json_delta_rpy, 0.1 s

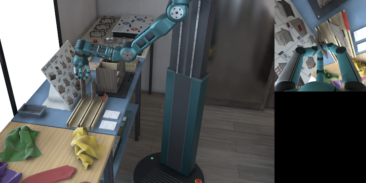R 257 -514 166, 1 -2 -100, 58 81 -1, 2, tips 0 -7 149, 14 8 153, -5 3 150. Base. Camera 1406 690 1120, -69 -48 -54, -58 82 1

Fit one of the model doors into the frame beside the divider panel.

{"arm": {"position": {"x": -5.7, "y": -1.6, "z": 10.4}, "grip": 0.16}}
